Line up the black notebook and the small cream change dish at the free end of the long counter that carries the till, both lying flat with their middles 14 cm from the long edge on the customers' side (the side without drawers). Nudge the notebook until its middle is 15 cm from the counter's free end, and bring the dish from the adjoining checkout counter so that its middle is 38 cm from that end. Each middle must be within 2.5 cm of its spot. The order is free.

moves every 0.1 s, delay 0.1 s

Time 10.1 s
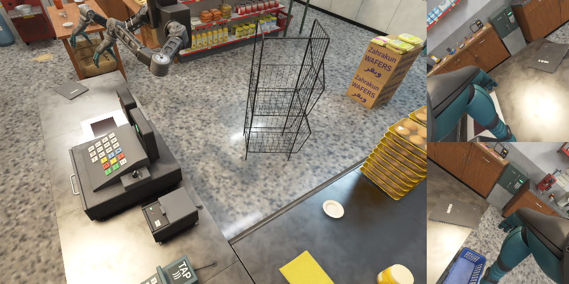C547 R265700685500600501414501449096t515488623i521606624m504606625r487607622e316705764 L337686598500600500586500551096t515512623i521394624m504394625r488393622e427669558

hold
Rt507504501i500503499m500501500
Rt537527501i501509496m500509499r500504499
Rt558557487i503525486m500522495r499513495
Rt550582467i505530479m500539482r497528485
Rt510588453i505530475m500535479r496531480
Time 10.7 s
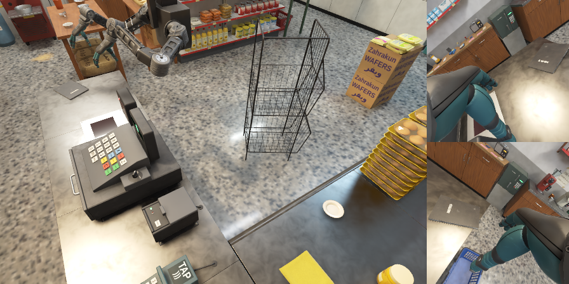C547 R265700685500600501414501449082t565525619i523621617m504622623r487615619e316705764 L337686598500600500586500551096t515512623i521394624m504394625r488393622e427669558

Rt486562464i503516485m501522484r496521484
Rt480531481m501509491r498511489
Rt488510495i500503496
Rt492505499
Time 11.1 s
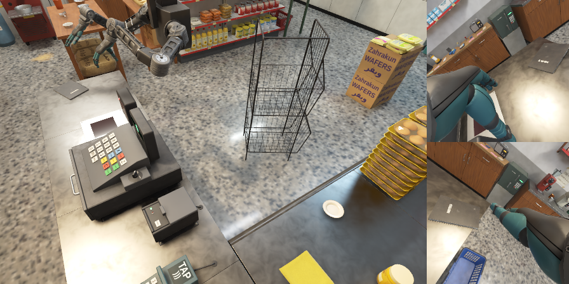C547 R265700685500600501414501449032t561600576i527643599m505652603r483643599e316705764 L337686598500600500586500551096t515512623i521394624m504394625r488393622e427669558

R500504496
R499510491499500501500i500501499
R499519482499499502500t501500500i500501499
R499527474499499502500t501500499
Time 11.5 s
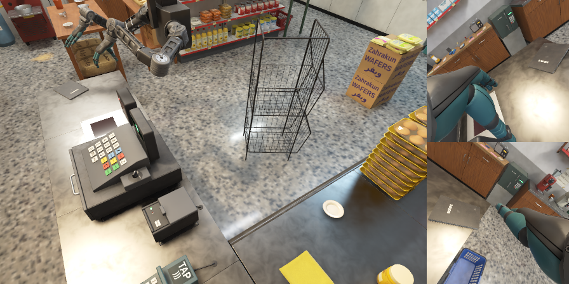C547 R264703683499600500414499449028t555604575i526641600m505653602r483644597e317707762 L337686598500600500586500551096t515512623i521394624m504394625r488393622e427669558

R499532468498498503500i500501498
R499535465496498504500t498501499
R499536464496498505500t500500499
R499536464496497506500t499500500i500501499
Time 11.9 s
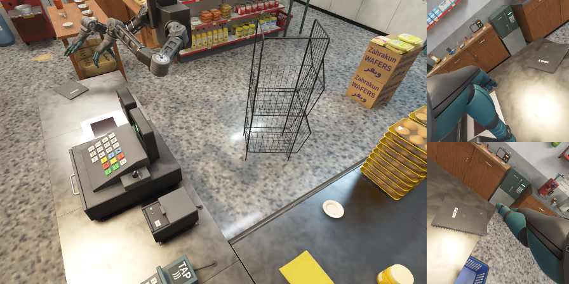C547 R264717669495600496416494447028t555604574i526640601m505653602r483644597e320713756 L337686598500600500586500551096t515512623i521394624m504394625r488393622e427669558

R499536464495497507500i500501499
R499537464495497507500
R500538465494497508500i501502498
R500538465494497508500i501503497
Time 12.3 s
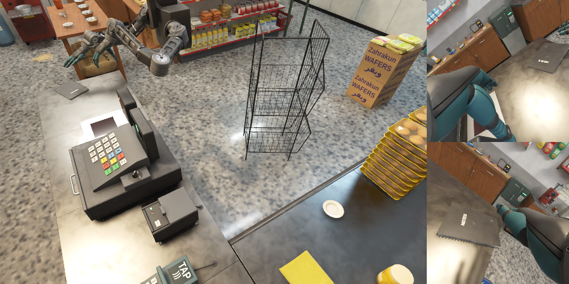C547 R263732653486598490419482444028t555604574i526641600m505653602r483644597e325720750 L337686598500600500586500551096t515512623i521394624m504394625r488393622e427669558

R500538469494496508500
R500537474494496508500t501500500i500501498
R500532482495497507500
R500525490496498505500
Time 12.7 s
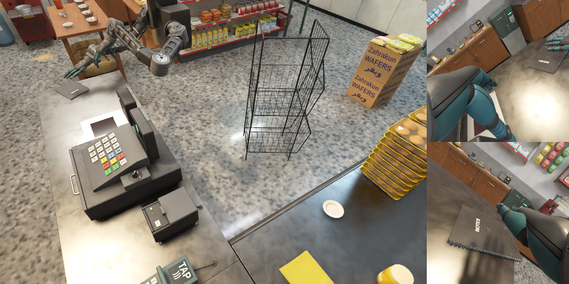C547 R262748640476595481425469442029t556604575i527643597m505653602r483644597e331725745 L337686598500600500586500551096t515512623i521394624m504394625r488393622e427669558

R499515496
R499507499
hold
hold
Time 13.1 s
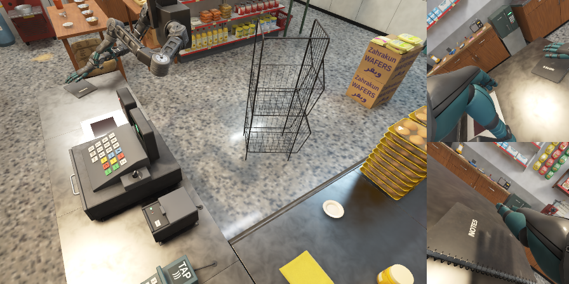C547 R262753638473594478427465442029t556604575i527643597m505653602r483644597e332727745 L337686598500600500586500551096t515512623i521394624m504394625r488393622e427669558

hold
R505501502
R511502504
R519505507
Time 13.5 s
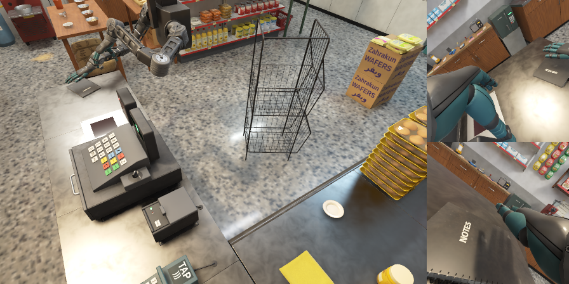C547 R263753639473594478427465442029t556604575i527643597m505653602r483644597e333728746 L337686598500600500586500551096t515512623i521394624m504394625r488393622e427669558

R525508509500500501500
R528511510
R528512509
R523513507
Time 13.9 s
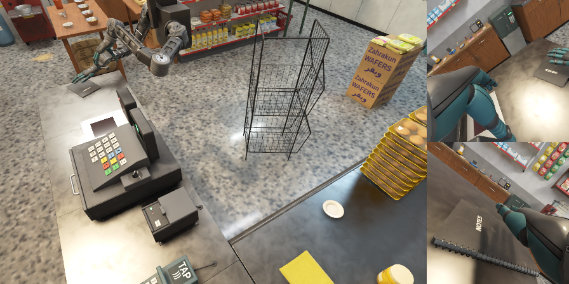C547 R274757642472593478427464442029t556604575i527643597m505653602r483644597e340732752 L338686598500600500586500551096t515512623i521394624m504394625r488393622e427669558

R516515505
R509517503
R504517501
R501513500
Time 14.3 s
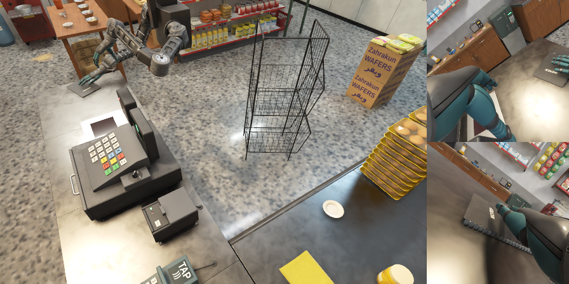C547 R280763644472593478427464442029t556604575i527643597m505653602r483644597e345734754 L338686598500600500586500551096t515512623i521394624m504394625r488393622e427669558

R500509500
R500507500
R500506500m500501500
R504507502r500499502
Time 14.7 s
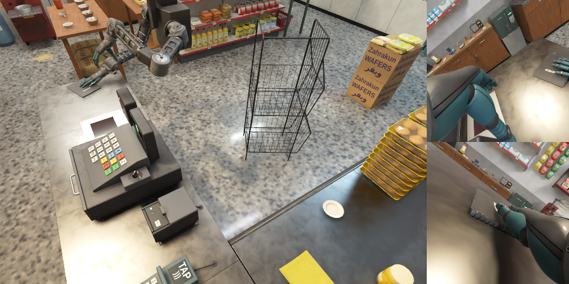C547 R280766644471593477427464442030t556604575i527644596m505654600r483645597e346735754 L337686598500600500586500551096t515512623i521394624m504394625r488393622e427669558

R510506504m499499502r500499502
R518505506i500498502m500497504
R525506509i500498503m500496505
R531507512i500497503r500498503
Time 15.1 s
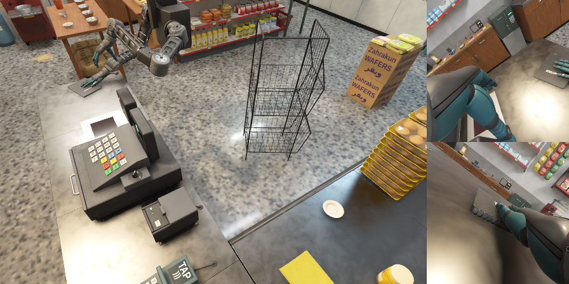C547 R284767646471593477427463442032t556604575i527645594m504656599r482647595e350736757 L337686598500600500586500551096t515512623i521394624m504394625r488393622e427669558

R534507513i500497504m500495505r500497504
R536507514i500496505r500496505
R537508514m500495506r500495505
R537508514i501496505r501494506
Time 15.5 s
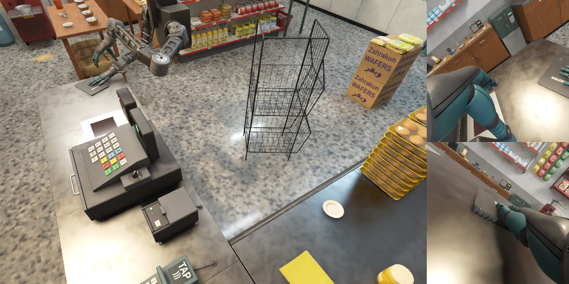C547 R297767650470592476428462442032t556604574i526645595m504656599r482647595e359738764 L337686598500600500586500551096t515512623i521394624m504394625r488393622e427669558

R537508514m501495506r501496504
R536509514i501495506r501496505
R533509513m501494506r501495505
R528508510i501494506m501493508
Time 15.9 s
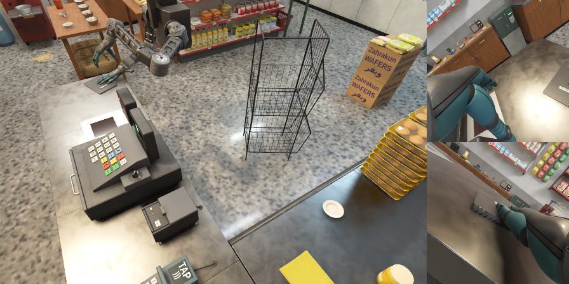C547 R311768655470592476428461443032t556604574i527646595m504656599r482647595e368739770 L337686598500600500586500551096t515512623i521394624m504394625r488393622e427669558

R522508508t499500500m501492508r501494506
R515509506i501494506
Rm501492508r500496505
Ri501494507m501493508
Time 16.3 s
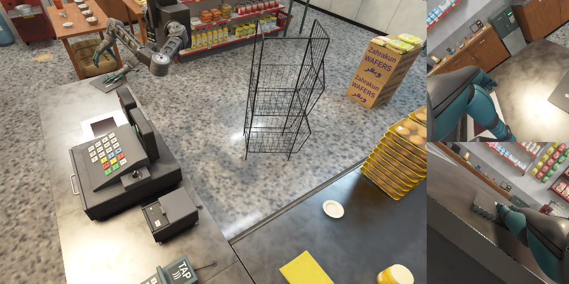C547 R317767657469592476428461443031t555604574i527645595m504655599r482646596e372739772 L337686598500600500586500551096t515512623i521394624m504394625r488393622e427669558

Rm501494507r500495506
Rm501492509r500494507
R504503502i500493508 L504499495
R504494502 L508497487
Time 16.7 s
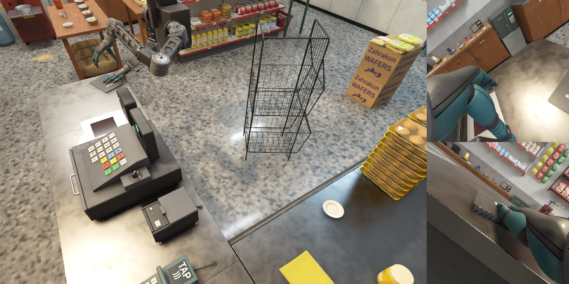C547 R317767657469592476428461443030t555604574i527644597m505654601r482645597e372739772 L337686598500600500586501551096t515512623i521394624m504394625r488393622e427669558

R501480502504499496500m500492509r500494506 L515494475500499500500
R495464502505497495500i500495504 L520490463
R485453502505495495500i500501498m500501500r500502498e464493494 L522487455500498500500
R477450502504495496500i500505495m500506494r500505495e458491492 L523487451500498500500
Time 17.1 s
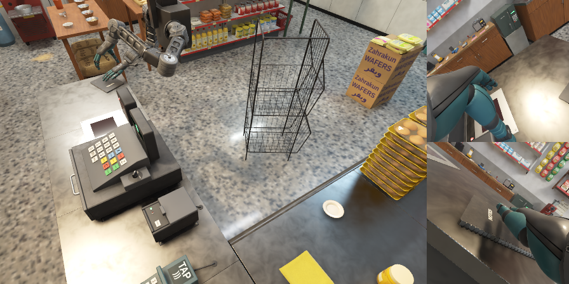C547 R316754659475595480428468438023t555604574i527637603m505647609r482640603e363737771 L345682583500600500585500552096t515512623i521394624m504394625r488393622e441668556

R473450503504495496500i500506495r500505495 L525487451500498500500
R473452503505495496500i500503496 L526487451500498500500
R471453503505495496500m500502498 L525486451500497500500
R468454503504495496500i500502498 L525487450500497500500
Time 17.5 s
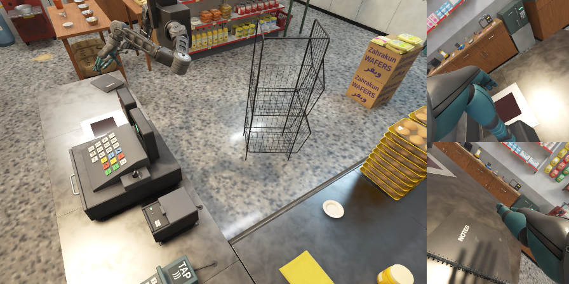C547 R304734660482597485432476431028t555604574i527642599m505653603r482645598e346733765 L356677562500600500583500555096t515512623i521394624m504394625r488393622e458665556

R467454504504495496500i500502497 L525487451500497500500
R467455504504495496500 L525487451
R467456504504495496500 L525487451500498500500
R467456504503496497500 L525486451500497500500
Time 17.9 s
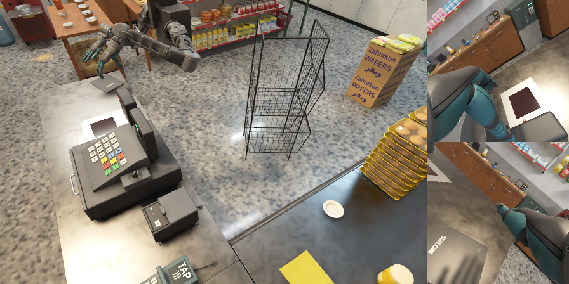C547 R290714662489599489436485425028t555604574i527641600m505654602r482645598e330724757 L366671541500600500582500558096t515512623i521394624m504394625r488393622e468663559

R467456504503496497500 L525487451499497500500
R466456504503496497500 L525487451499497500500
R466456504503497497500 L525487450500497500500
R466457504503497498500 L525487450500497500500e499495501
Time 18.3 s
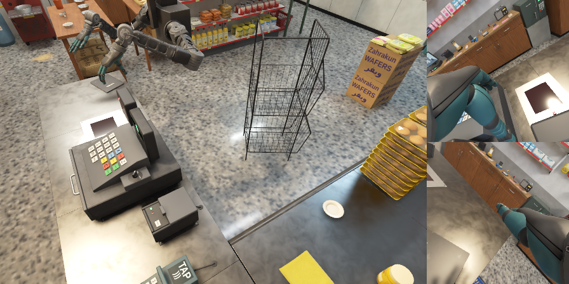C547 R276696664494600493440491421028t555604574i527641600m505654602r482645598e317711748 L377665520499600500579500561096t515512623i521394624m504394625r488393622e471662560

R466457504503497498500 L525487451
R466457504502497498500 L526486451499498499500
R467457504502497498500 L524487453499498499500
R467456505502497498500 L522487455499498500500
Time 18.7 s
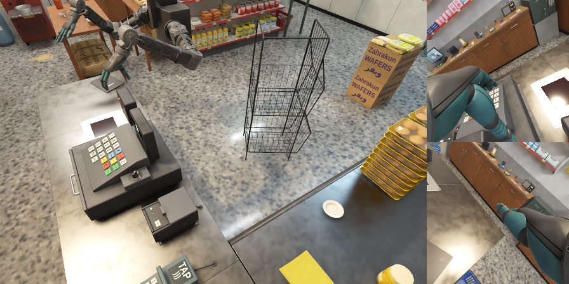C547 R262677666498600497444496417028t555604574i527641600m505654602r482645598e308695741 L388659500500600500577500563096t515512623i521394624m504394625r488393622e467660558

R468458505502498499500 L519490463
R470461504502498499500 L514493473
R475468504 L508496485
R482476503 L503498494
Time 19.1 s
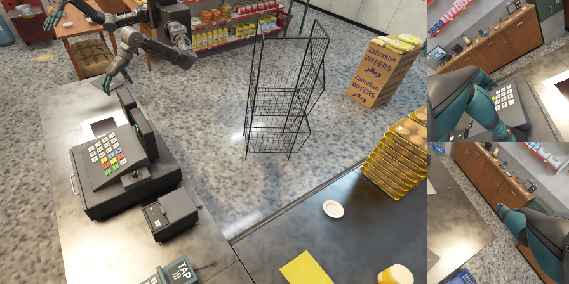C547 R249661668500600500446500416028t555604574i527641600m505654602r482645598e303677734 L394656488499600500577500564096t515512623i521394624m504394625r488393622e461659557

R490487502
R496495501500500500500
hold
L500500500500499500500
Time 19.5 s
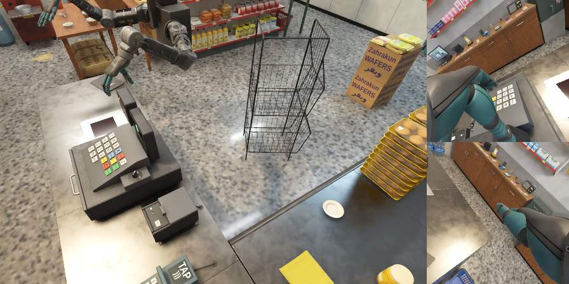C547 R247657669500600500446500416028t555604574i527641600m505654602r482645598e303673733 L394656487500600500577500564096t515512623i521394624m504394625r488393622e461659557

hold
R500500500
B500502501
B500507505
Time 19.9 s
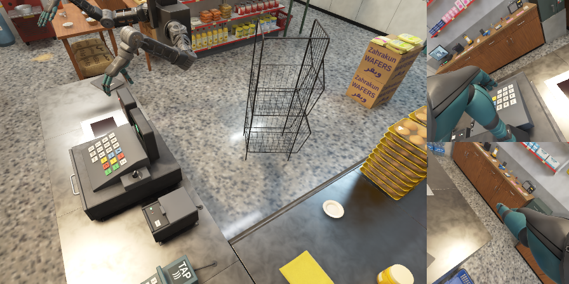C547 R247657668500600500446500416028t555604574i527641600m505654602r482645598e303673733 L394656487500600500576500565096t515512623i521394624m504394625r488393622e462659557

B500514510
B500521515
B500528519
B501534524
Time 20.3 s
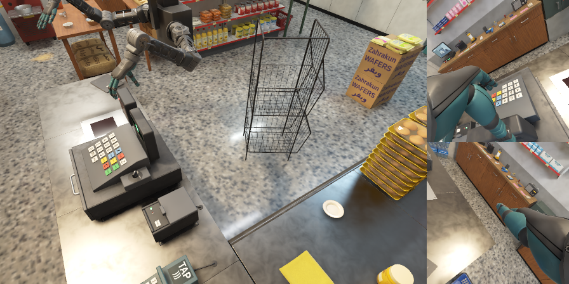C547 R252657654500600500450500414028t555604574i527641600m505654602r482645598e306673721 L407656479500600500574500568096t515512623i521394624m504394625r488393622e471659552

B502541528
L500499499 B503547533
B504553536
B506557539
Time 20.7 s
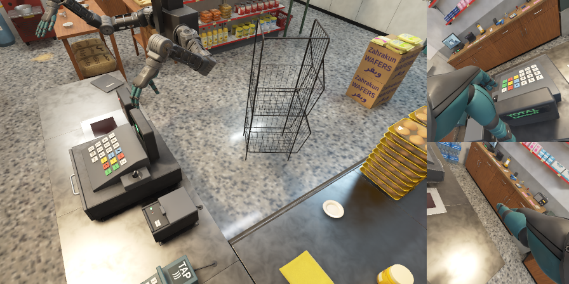C547 R266657621500600500458500409028t555604574i527641600m505654602r482645598e313673693 L437656461500600500567501574096t515512623i521394624m504394625r488393622e494659540

B509561542
B511565545
B513568547
B516570548
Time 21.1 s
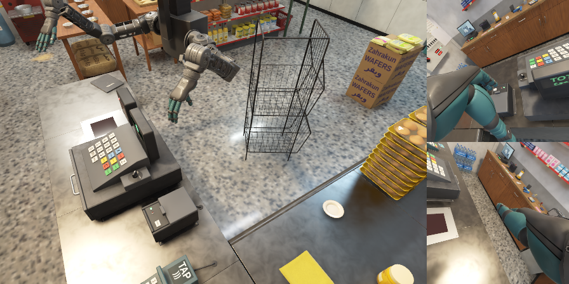C547 R288657575500600500470500405028t555604574i527641600m505654602r482645598e325673652 L478656439500600500557501582096t515512623i521394624m504394625r488393622e525659524

B519570549
B522570549
B525569549
B527568549
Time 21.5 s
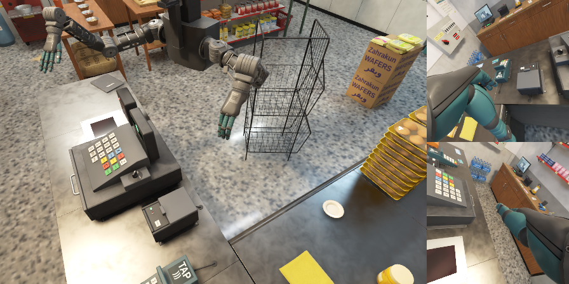C547 R316657525500600500484500401028t555604574i527641600m505654602r482645598e342673607 L524656418500600500544501590096t515512623i521394624m504394625r488393622e558659509

B528565548
B529561546
B530557544
B530553542
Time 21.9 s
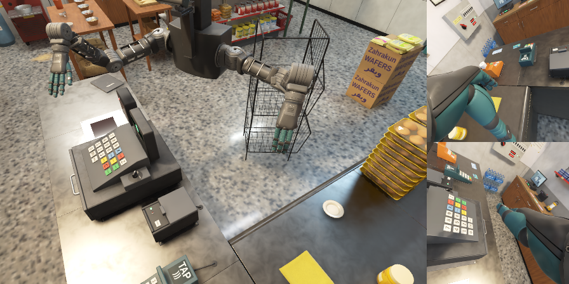C547 R346657480500600500498500400028t555604574i527641600m505654602r482645598e360673565 L566656403500600499531501595096t515512623i521394624m504394625r488393622e587659498

B530548539
B528542535
B526537532
B523532528
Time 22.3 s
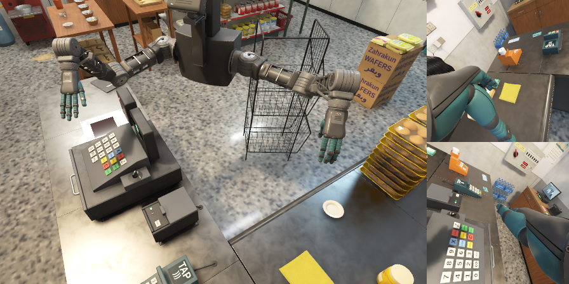C547 R370657447500600500509500400029t555604574i527641600m505654602r482645598e375673533 L597656394500600499521501598096t515512623i521394624m504394625r488393622e608659490

B520526523
B516520519
B512515514
B508510509
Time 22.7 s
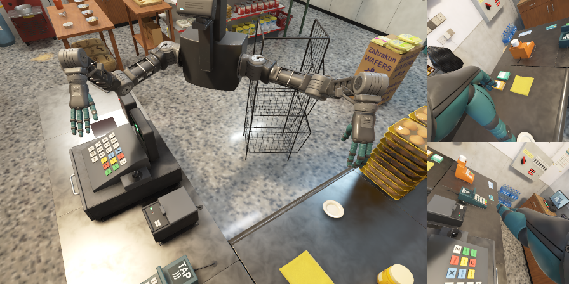C547 R384657430500600500515500401029t555604574i527641600m505654602r482645598e384673516 L614656390500600499515501599096t515512623i521394624m504394625r488393622e619659487

B504504504
hold
hold
hold
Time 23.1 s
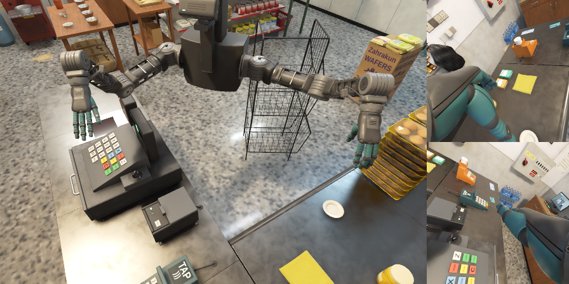C547 R385657428500600500515500401029t555604574i527642600m505654602r482645598e384673514 L616656390500600500514500599096t515512623i521394624m504394625r488393622e620659487

hold
hold
hold
hold
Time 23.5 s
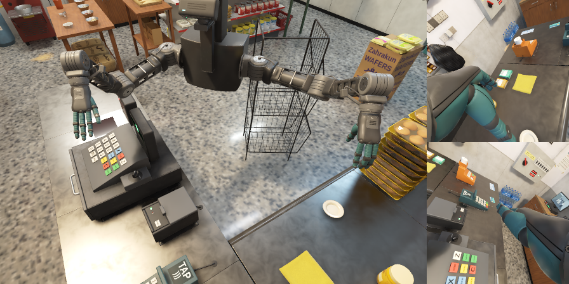C547 R385657428500600500516500401029t555604574i527642599m505654602r482645598e385673514 L616656390500600500514500599096t515512623i521394624m504394625r488393622e620659487

hold
Li500499500
Lt500505498i500493497m500497498r500499500
Lt500513494i500487493m500489494r500493496
Lt501519489i500481488m500486491r500487492
Lt500518487i500482486m500480485r500484489
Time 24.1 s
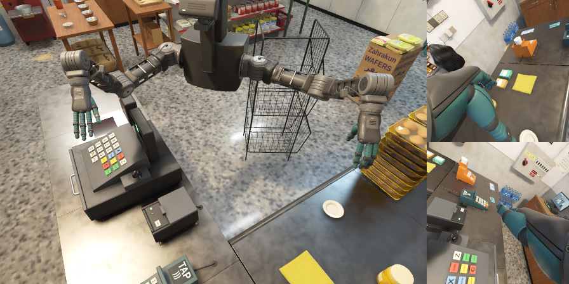C547 R385657428500600500516500401029t555604574i527642599m505654602r482645598e385673514 L616656390500600500514500599096t515520620i521387621m504387622r487389620e620659487

Lt498512490i500488489m500486489r500484488
Lt499505494i500493493m500491493
Lt500503496m500497497r500493494
hold
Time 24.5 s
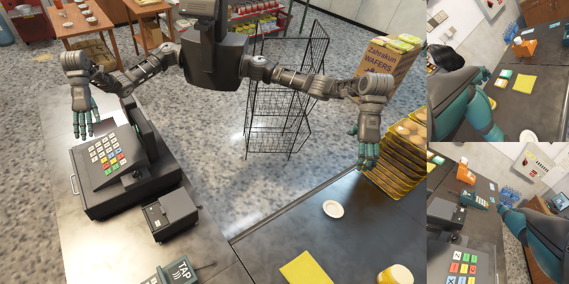C547 R385657428500600500516500401029t555604574i527642599m505654602r482645598e385673514 L616656390500600500514500599096t515535608i521371608m504371609r487371607e620659487

L501503500t500499501i500501501m500501501r500501500
L503511500r500501501
L506522500500501500500t500496504i500505504m500504504r500505504
L508535499t500496503i500502501m500501500r500504504
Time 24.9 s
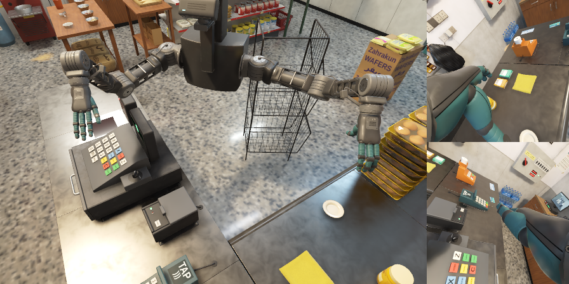C547 R385657428500600500516500401029t555604574i527642599m505654602r482645598e385673514 L617659390500600500514500599096t515535608i521372609m504371609r487371606e622660489

L510544499500501500500t500494504i500505503m500502501r500506505
L512549499500502500500t500497502i500505504m500505504r500505504
L513551499500502500500t500493506i500510508m500511509r500505504
L513552499500502501500t500493506i500501501m500502501r500502502
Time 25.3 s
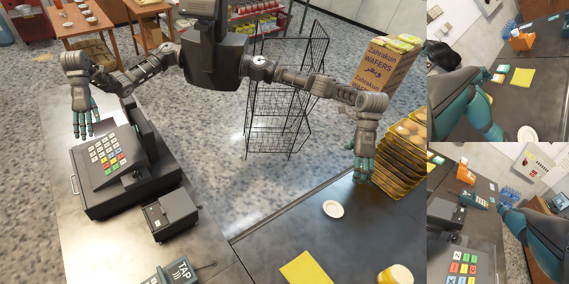C547 R385657428500600500516500401029t555604574i527642599m505654602r482645598e385673514 L621678389500600500517500599096t515530612i521378613m504375613r487378612e627663497

L513551499500503501500t500493504i500504501m500501499r500503502
L513551499500503500500t500501499i500504503m500504504r500505503
L512551499500503500500t500502498i500503502m500503503
L512552499500503500500t500500501i500502502m500503503r500503502
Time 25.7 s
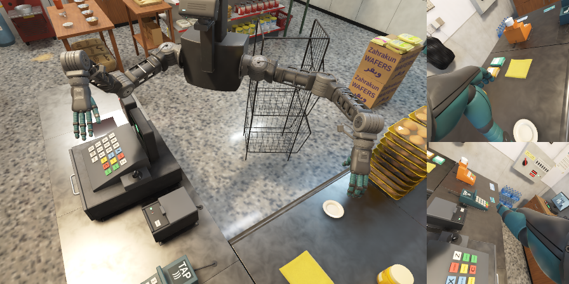C547 R385657428500600500516500401029t555604574i527642599m505654602r482645598e385673514 L627700389500600500521500598096t515524616i521383617m504381617r488382615e629664500

L512552499500503500500t500497502i500501501m500503502
L511552500500503500500t500491504i500505502m500504501
L509551500500503500500t500502499i500501501m500502502
L508548500499503500500t500501500
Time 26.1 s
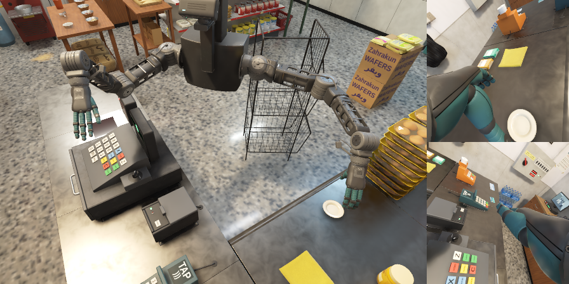C547 R385657428500600500516500401029t555604574i527642599m505654602r482645598e385673514 L631722388500600500526500597096t515519619i521387619m504385619r488384616e628668499

L506542499499503499500t500495502i500502501m500501501
L504531499500502499500t500500499i500499500m500501500
L502519500500501500500t500500499i500499500m500500499
Ri500502497 L501508500
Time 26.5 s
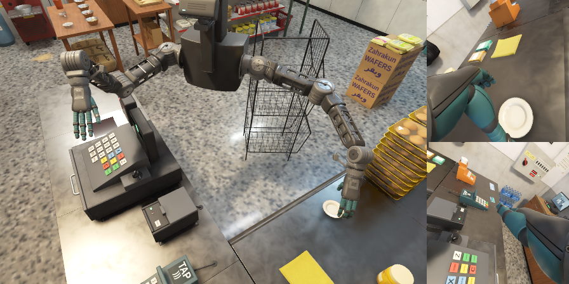C547 R385657428500600500516500401029t555604574i527642599m505654602r482645598e385673514 L634738388500600500529500596096t515519619i521386619m504385620r488384616e626673496

Lt502501500m500499500
Lt501501500
Lt500501500
Ri500502497 L499502502
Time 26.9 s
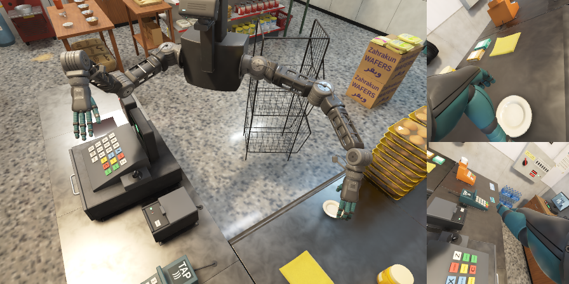C547 R385657428500600500516500401029t555604574i527641600m505654602r482645598e385673514 L634739388500600500529500596096t516521618i521385619m504384620r488384616e626673496

L497509506t499500500
L496518507
L498527505
L499530502e496507494
